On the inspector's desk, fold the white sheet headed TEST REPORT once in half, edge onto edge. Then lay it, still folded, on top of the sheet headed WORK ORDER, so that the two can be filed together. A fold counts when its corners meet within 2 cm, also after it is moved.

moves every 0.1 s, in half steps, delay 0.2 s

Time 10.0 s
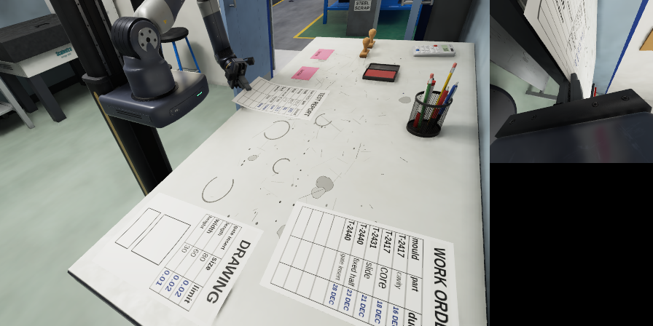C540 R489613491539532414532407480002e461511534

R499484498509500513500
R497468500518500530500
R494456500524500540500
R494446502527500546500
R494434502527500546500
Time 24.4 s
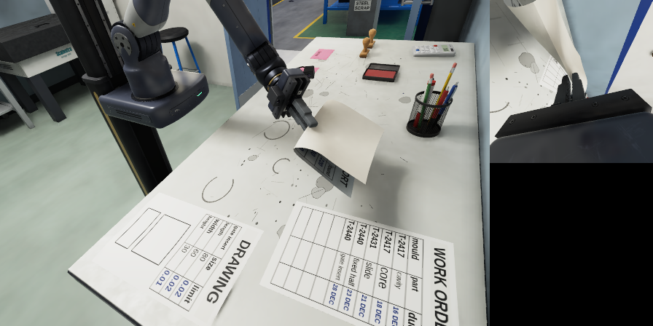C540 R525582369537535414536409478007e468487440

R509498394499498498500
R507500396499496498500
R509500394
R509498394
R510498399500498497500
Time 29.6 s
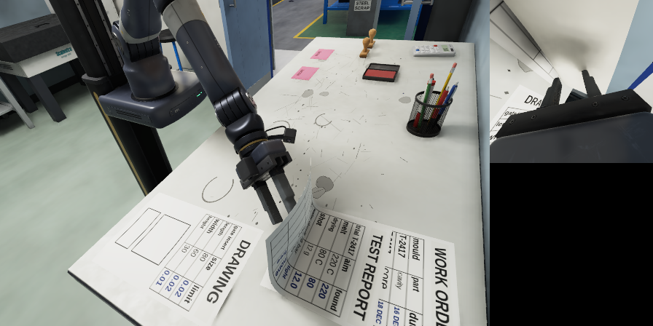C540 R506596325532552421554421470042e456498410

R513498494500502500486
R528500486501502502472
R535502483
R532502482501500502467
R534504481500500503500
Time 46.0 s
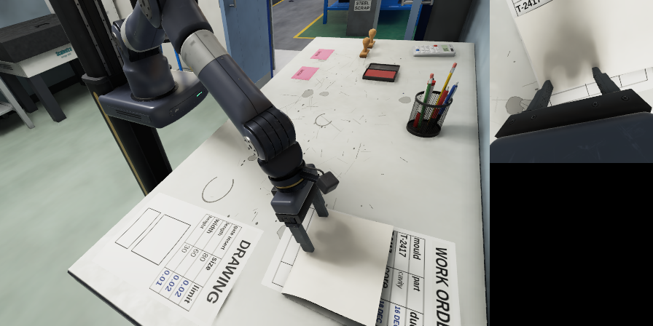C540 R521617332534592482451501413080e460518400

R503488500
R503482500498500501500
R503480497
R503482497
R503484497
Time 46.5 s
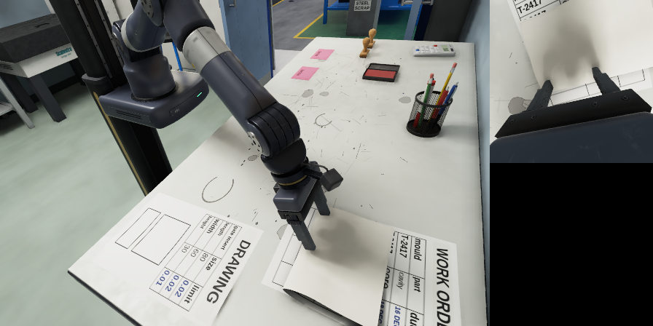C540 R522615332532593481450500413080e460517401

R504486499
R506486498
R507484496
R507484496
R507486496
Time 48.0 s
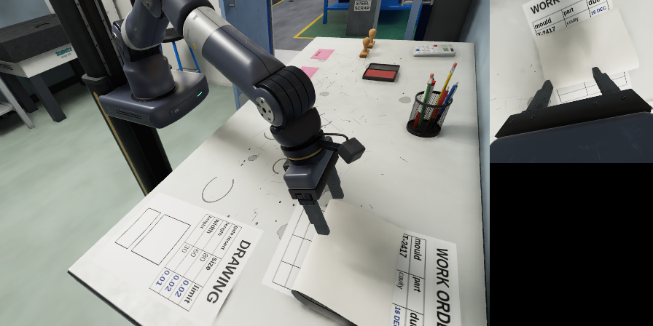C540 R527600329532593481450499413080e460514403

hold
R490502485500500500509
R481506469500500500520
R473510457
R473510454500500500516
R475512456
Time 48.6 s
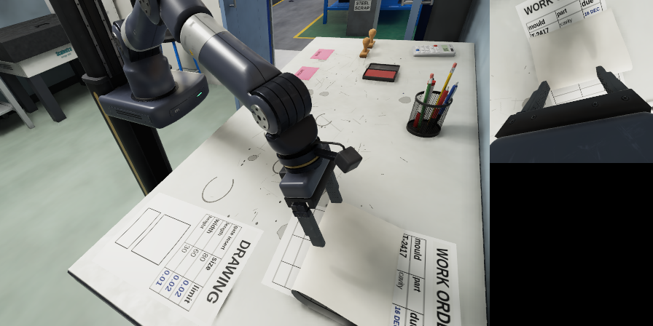C540 R525601326532593481450499413094e459517401

R478512466
R484514479
R489518491
R493516501
R493514504
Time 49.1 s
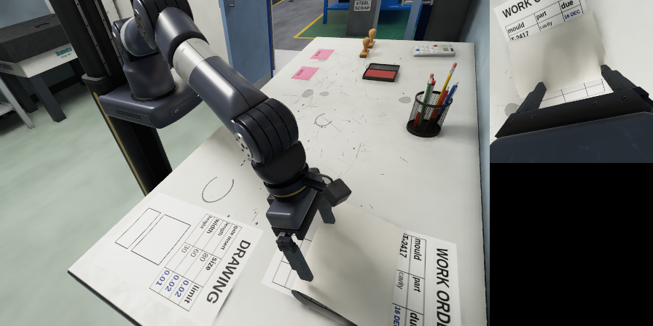C540 R519605315532593481450500413110e457526395

R491510505
R488510508
R488508508
R490508506
R490510506
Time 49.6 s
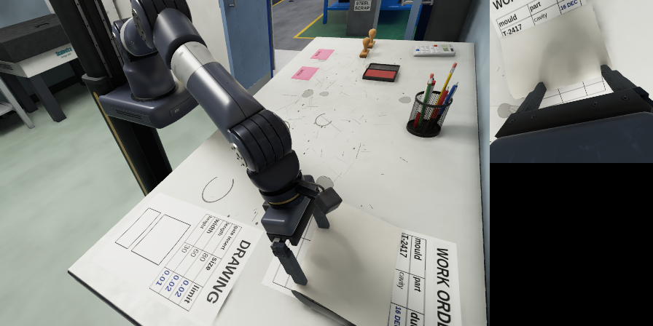C540 R517609316532593481450500413110e456526394

R491510505
R494504505
R497498503
R500490500
R500484500
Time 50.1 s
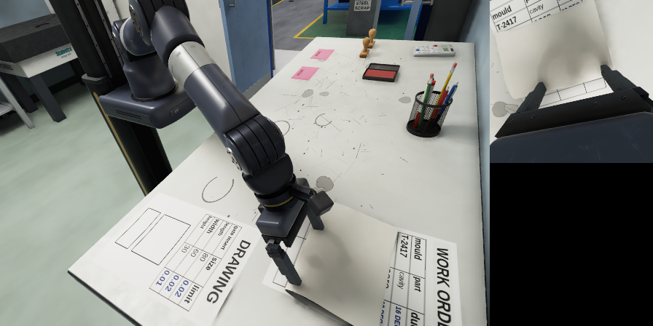C540 R515611317532593481450499413110e455524394

R503480500
R503478500
R503476500
R500474500
R500470500
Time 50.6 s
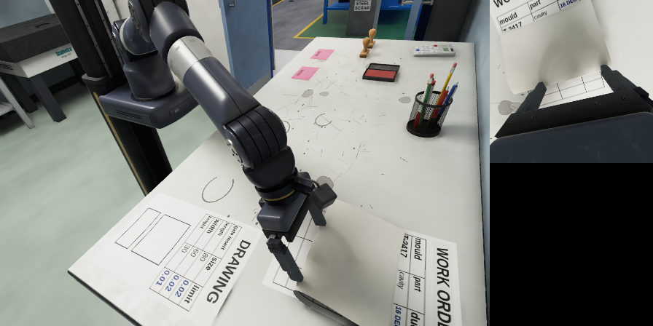C540 R515608317532593481450500413110e455523395

R500466500
R498470501
R498476501
R498486501
R498494501
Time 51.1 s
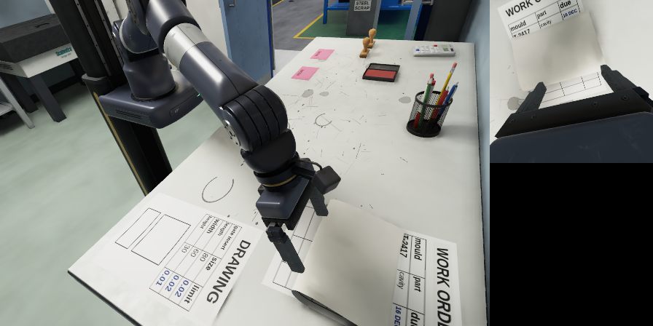C540 R515600317532593481450499413110e455520396

hold
hold
R514506509
R527516519
R532522522
R530522522500500497500
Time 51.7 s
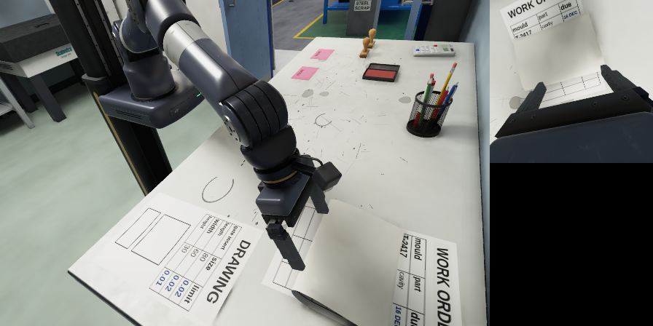C540 R516599317532593481450500413110e455519396

R519520515
R508520509500500500500
R498518507
R491514508
R485512507
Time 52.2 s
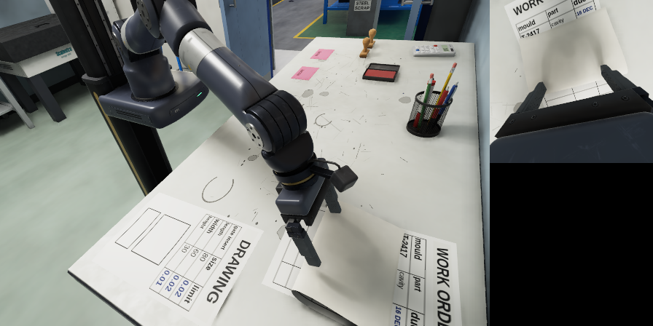C540 R523605321532593481450500413110e459522398

R484512509
R484516509
R484518509
R485518510
R487516509
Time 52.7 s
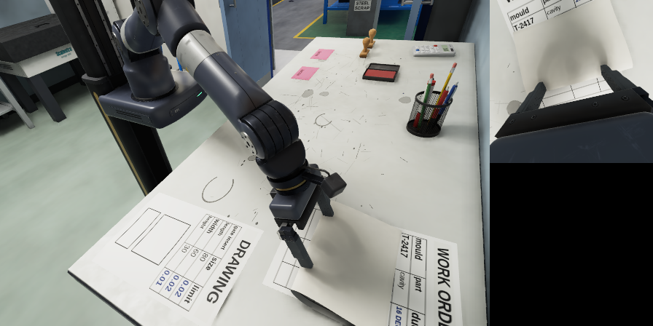C540 R520609323532593481450500413110e458521398

R490516506
R494514502
R497506503
hold
hold
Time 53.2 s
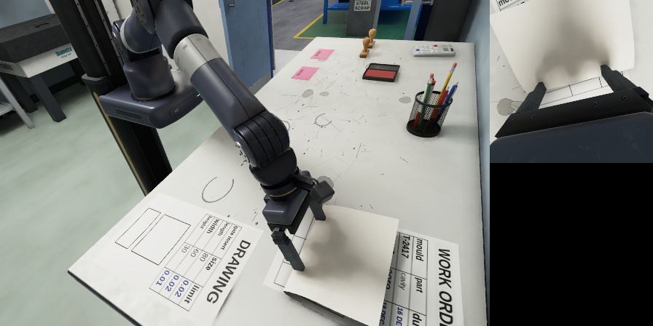C540 R517615325532593481450500413110e457520397

hold
hold
hold
hold
R498500501
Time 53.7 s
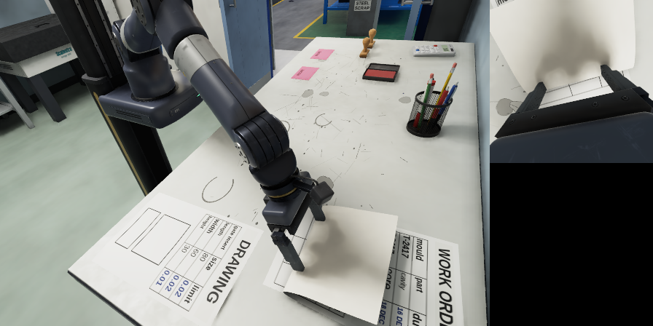C540 R517615325532593481450500413110e457520397

R498504501
R498510501
R498512501
R498512501
R498514501
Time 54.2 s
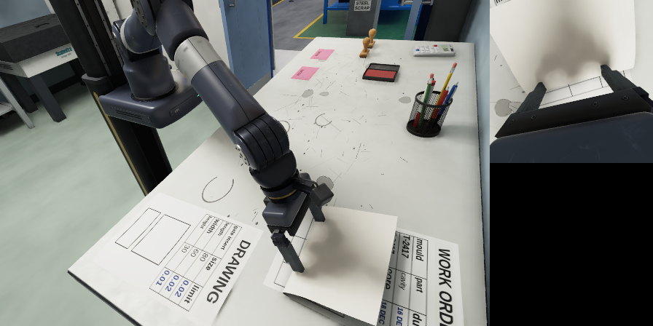C540 R517616325532593481450500413110e457521397

R498518501
R498520501
R498522501
hold
R498524501
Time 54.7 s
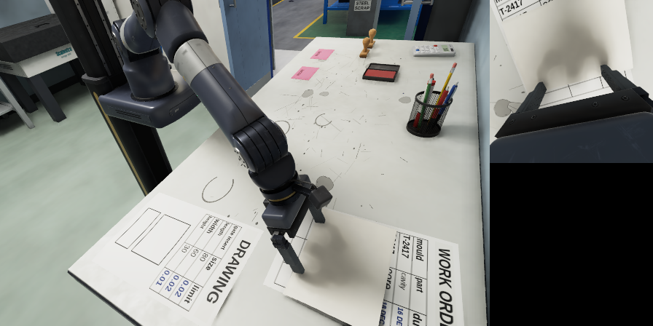C540 R517617325533593482450501413110e457522397

hold
hold
hold
hold
R498526501
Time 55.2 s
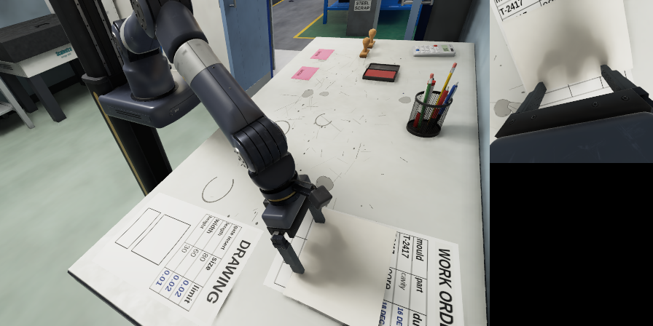C540 R517617325533593482450501413110e457522397

hold
R498524501
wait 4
R498514501
R498504501497502505500
R498496501
R500492500
R502486499
R504482499
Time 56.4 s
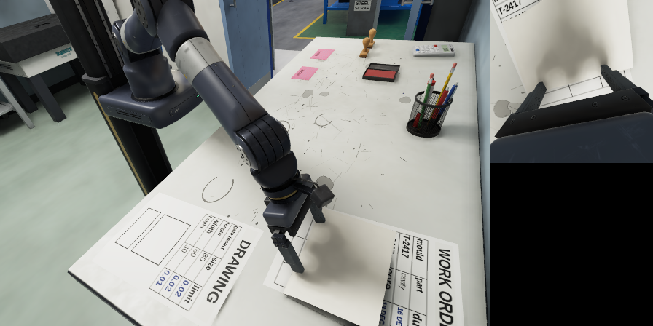C540 R517616325531593481450499414110e458521397

R504484499
R503484500
R504484499
R504482499
R504482499
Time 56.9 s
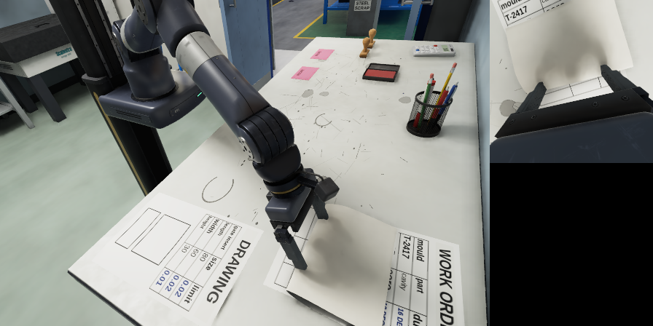C540 R518612324531593480449499414110e458520398

R503480497
R502480499
R503476500
R503470500
R500466500
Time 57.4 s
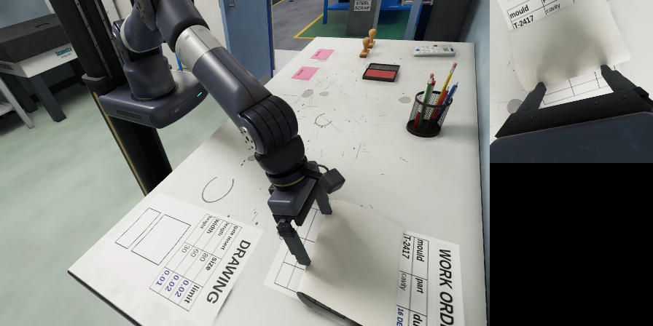C540 R519608324531593480449499414110e458519398

R498466501
R498470501
R498480501
hold
hold
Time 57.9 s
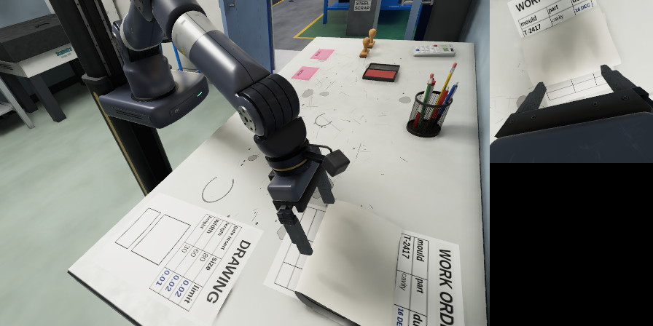C540 R520599324531593480449499414110e457515400

hold
hold
R497506481500498497487
R496514461500498497470
R496518450
R496516453502500499500
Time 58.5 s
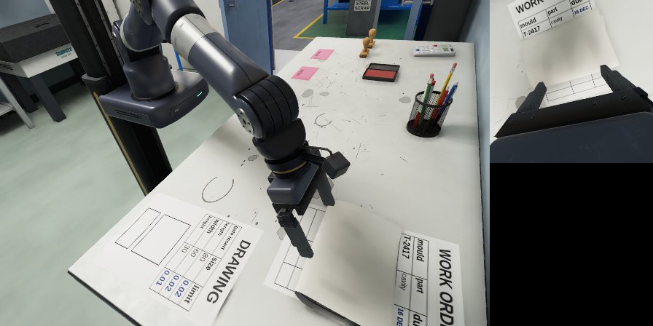C540 R520600321532593481450499413104e457516399

R497520469
R497522484
R493518498499500498500
R488514505
R485512510
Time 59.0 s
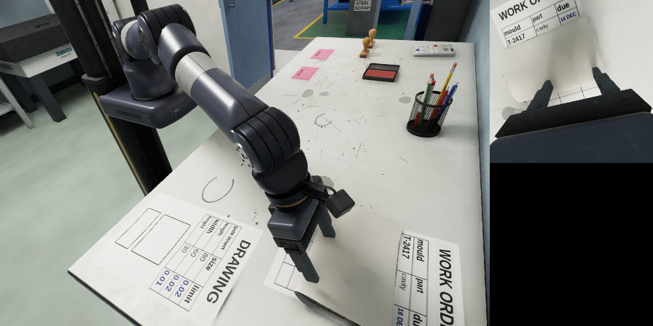C540 R519606312533593482451500413080e457533393

R485514510
R482514510
R482518510
R485518510
R488518510
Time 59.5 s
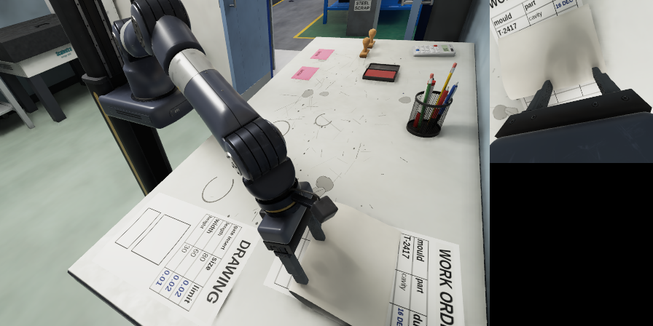C540 R515610314533593481450500413080e455529393

R491514508
R494512502
R497506503
hold
R498498501
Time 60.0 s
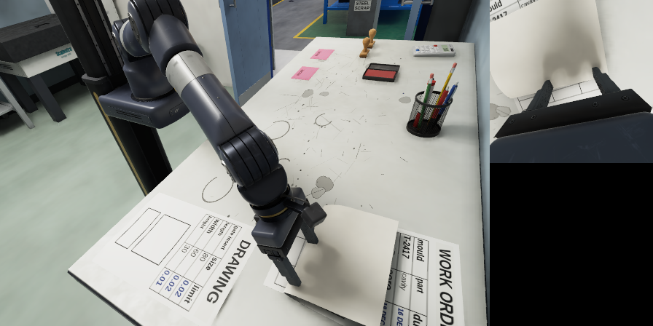C540 R513615315533593481450500413080e454527393

hold
hold
hold
hold
hold
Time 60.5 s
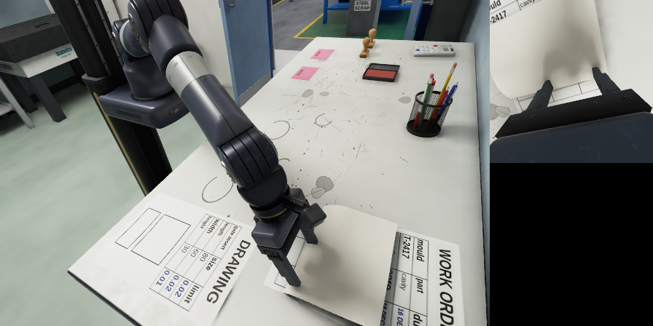C540 R513615315533593481450500413080e454527393

hold
hold
R500504503
R500510503
R498512501
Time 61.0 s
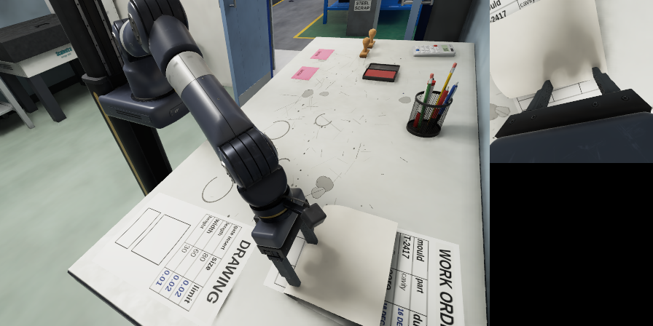C540 R513615315533593481450500413080e454527393

R498512501
R498516501
hold
R498518501
hold
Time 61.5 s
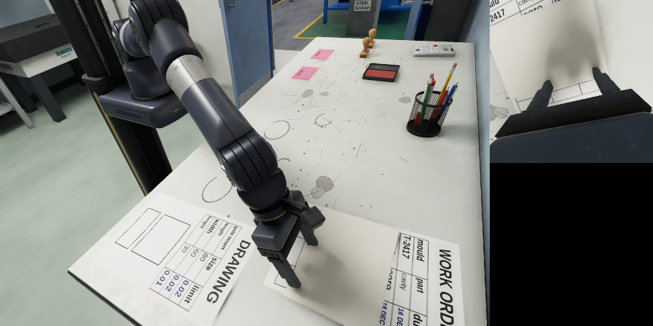C540 R513617315534592482450501413080e454529392

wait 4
R498520501
hold
hold
R497508503498500504500
R497496503500500506500
R498490501
R500484500
R502480499
R503482500
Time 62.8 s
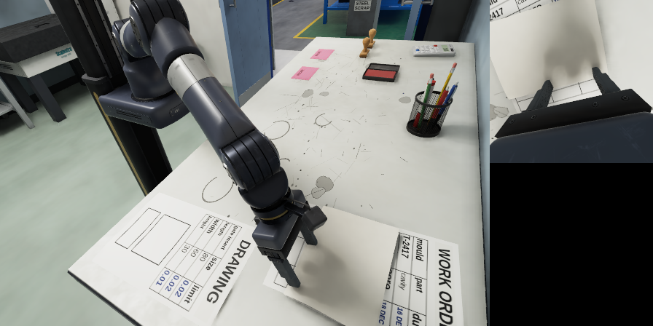C540 R513616316532593482450500413080e454528393

R504484499
R504484499
R503484497
R503482497
R504482499
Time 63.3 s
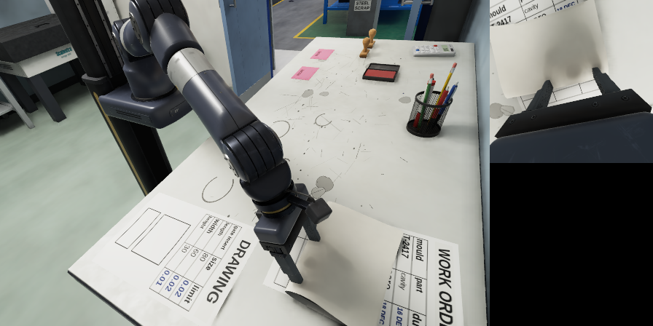C540 R514612315532593482450500413080e455527393

R504480499
R506478498
R506474498
R504470499
R500468500
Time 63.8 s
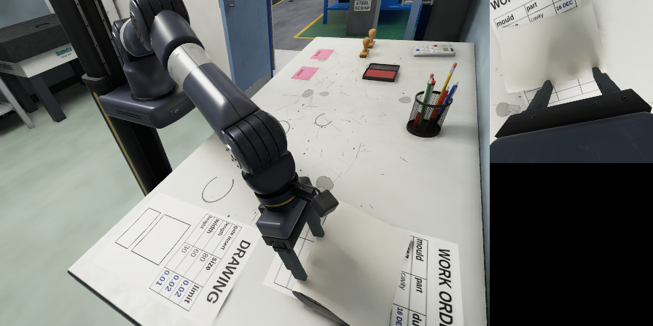C540 R515607314532593482450500413080e455527394

R500468500
R498472501
R498482501
hold
hold
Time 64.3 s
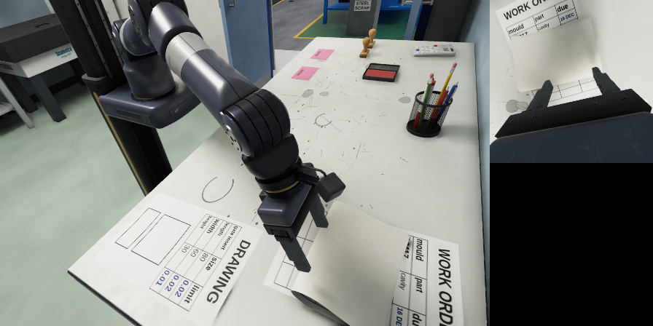C540 R516599314532593482450500413080e455524394

hold
R522500504495500494509
R548502509491500487523
R569504512490500482500
R577504510489500478517
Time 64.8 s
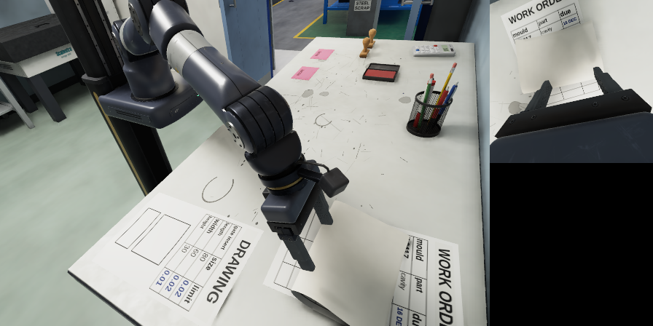C540 R519599314535592479450499413089e455524395

R575512504487500476500
R567518498489500478500
R559526489489500481500
R548532479490500482500
R535532483493500485500
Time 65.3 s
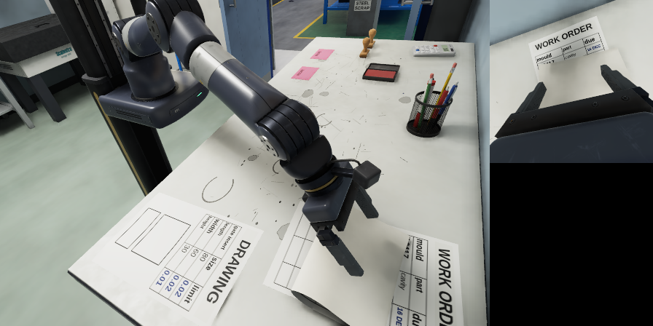C540 R537602315550582471450500413110e461529397

R522528489495500491500
R509524495
R502526499
R498520501
R497516503
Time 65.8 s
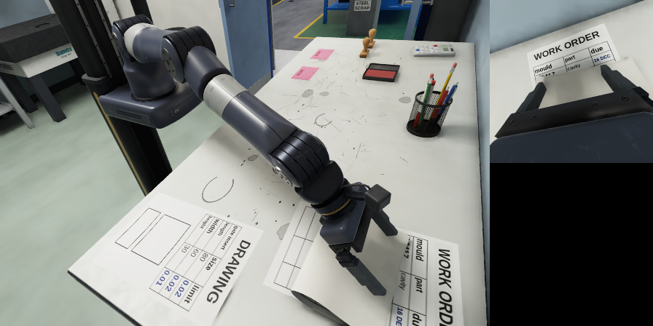C540 R546611311558574467450500413110e464545396

R493506504
R491502505
R490498506
R488498508
R488498508
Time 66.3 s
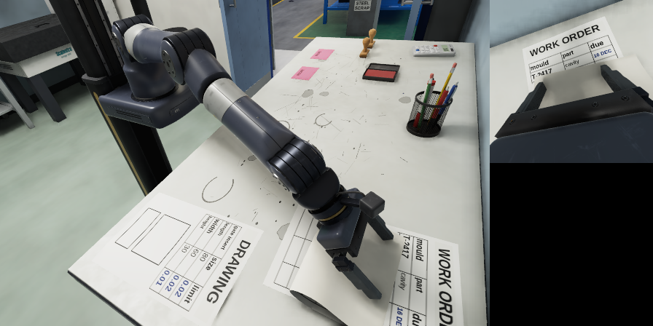C540 R545615311558574467450500413110e463546396

R490498506
R490500506
R491498505
R494496505
hold
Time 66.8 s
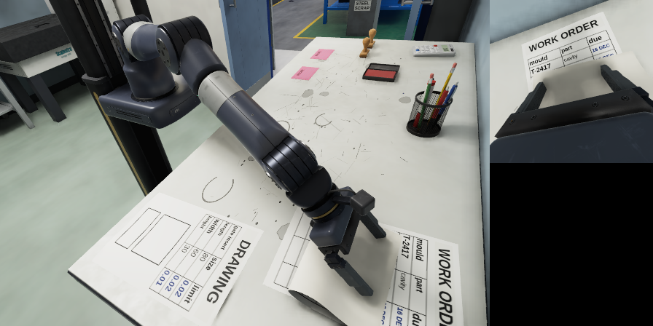C540 R543615313558574466450500413110e463540396

R498498501
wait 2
R498500501
R497502503
R494500505
R491498505
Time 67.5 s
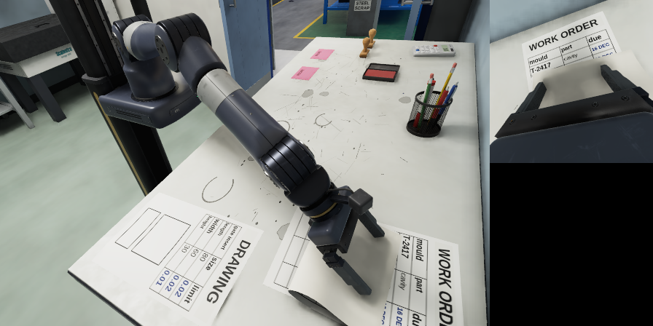C540 R542615313558574466450500413110e462539396

R491498505
R493498504
R493498504
R493498504
hold
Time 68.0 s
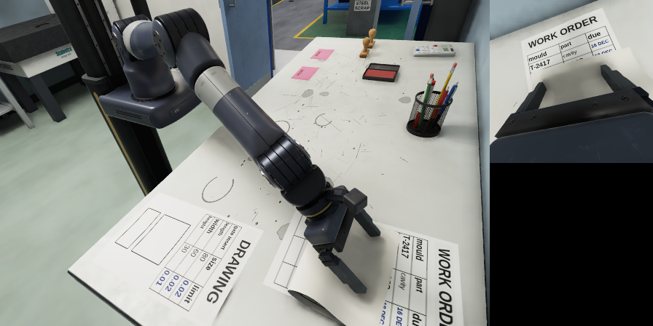C540 R541615314558574466450500413110e462536396

hold
hold
R498496501
R498492501
R497490503
R497488503
